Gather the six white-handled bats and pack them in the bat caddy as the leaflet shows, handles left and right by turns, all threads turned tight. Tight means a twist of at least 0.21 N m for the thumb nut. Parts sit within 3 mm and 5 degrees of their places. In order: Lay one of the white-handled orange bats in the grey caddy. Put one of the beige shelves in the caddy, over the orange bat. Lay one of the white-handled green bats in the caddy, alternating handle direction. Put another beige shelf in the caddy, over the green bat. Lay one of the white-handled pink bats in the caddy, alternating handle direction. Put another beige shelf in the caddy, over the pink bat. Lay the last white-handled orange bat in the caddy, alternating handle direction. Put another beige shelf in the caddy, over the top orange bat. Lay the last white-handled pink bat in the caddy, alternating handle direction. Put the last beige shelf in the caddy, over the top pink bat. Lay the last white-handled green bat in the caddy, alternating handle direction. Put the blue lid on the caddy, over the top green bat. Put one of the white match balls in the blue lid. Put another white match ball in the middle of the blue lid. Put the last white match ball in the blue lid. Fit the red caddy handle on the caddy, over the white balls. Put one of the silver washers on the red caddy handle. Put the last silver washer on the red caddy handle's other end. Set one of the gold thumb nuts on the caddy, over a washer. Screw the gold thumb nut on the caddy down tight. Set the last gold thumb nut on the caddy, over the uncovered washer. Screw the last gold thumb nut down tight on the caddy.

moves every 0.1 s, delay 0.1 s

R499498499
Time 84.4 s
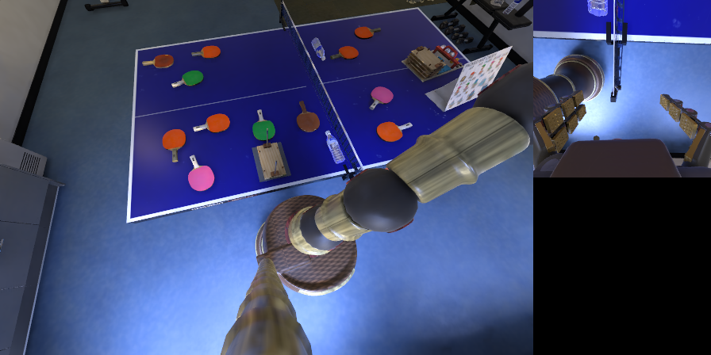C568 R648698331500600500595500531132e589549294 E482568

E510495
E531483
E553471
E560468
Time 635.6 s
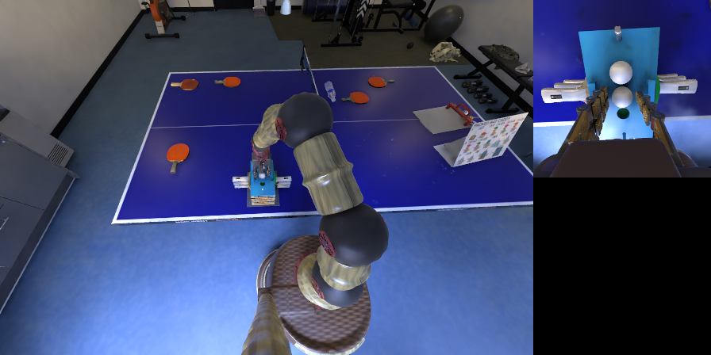C560 R494719376500600500600500505054e520566316 E497560

R501481499
R501474499
R501466499
R502459499
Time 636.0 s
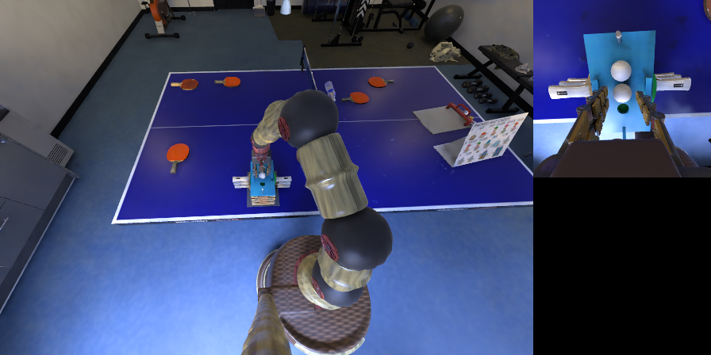C561 R494712376500600500600500505054e521562312 E497560

R503453499
R506450500500501500500
R515455500499503500500
R526465500499505500500
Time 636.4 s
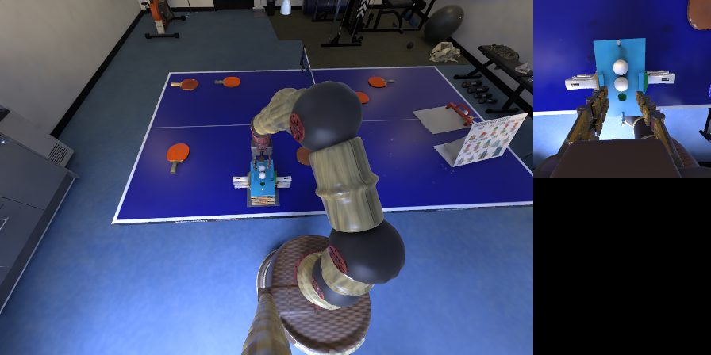C560 R495693376500600501600500504054e525552303 E497560

R538477500499508500500
R548488500500510500500
R554495500500511499500
R555498500500511499500
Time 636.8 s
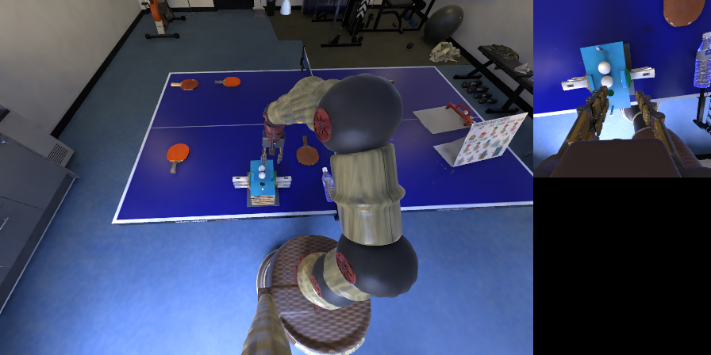C560 R509683377499600500600501493054e534547298 E497560

R555498500500512499500
R555498500500512499500
R555497500500511499500
R555497500500511499500
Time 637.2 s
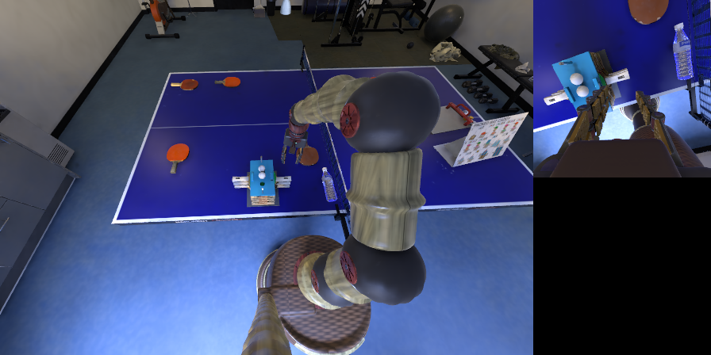C560 R532682377499600500597501476054e542545296 E497560

R555498500500512499500
R555498501500512499500
R555498501500511499500
R555498500500511499500
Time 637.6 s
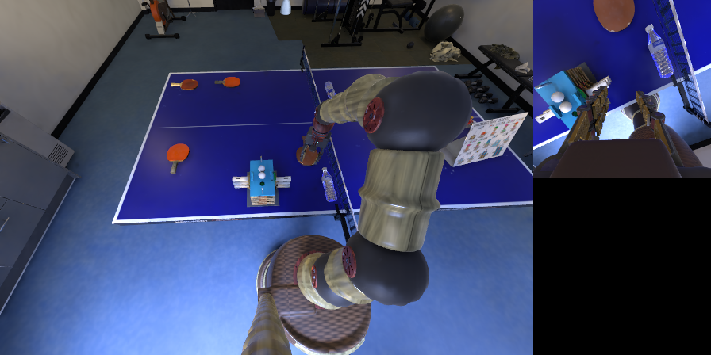C560 R555681378499600500592501460054e550545296 E497560

R555498500500511499500
R555498500500511499500
R555498500500511499500
R554497501500512498500
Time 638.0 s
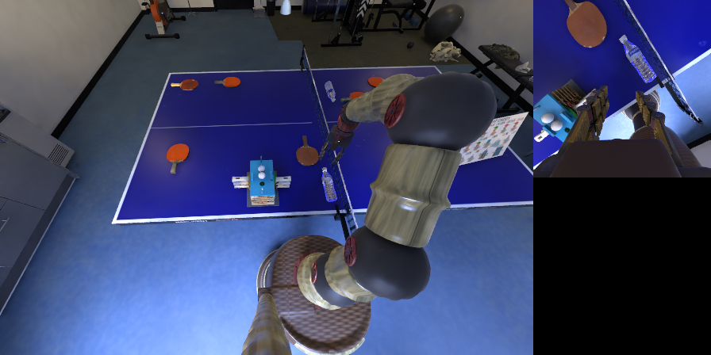C560 R578681378498600500584501445054e559547298 E497560

R554497501500512498500
R554498501500511499500
R554498500500511499500
R554498500500511499500
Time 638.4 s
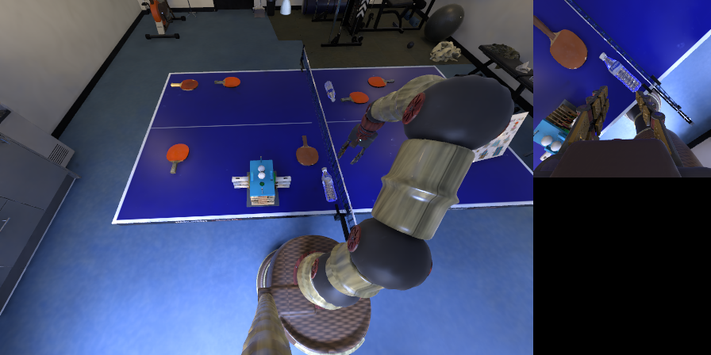C560 R602681379499600500573501432054e569549300 E497560

R553497500500512499500
R553498500500512499500
R553497501500511498500
R552497501500511498500
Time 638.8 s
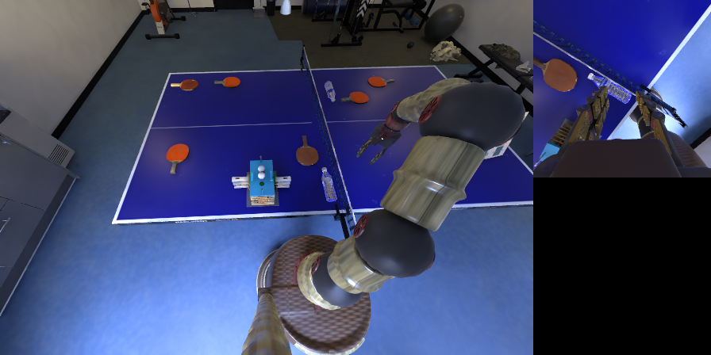C560 R625680380498600500560501420054e580554303 E497560

R552497500500511499500
R552497500500511499500
R553497500500511499500
R552497500500511499500
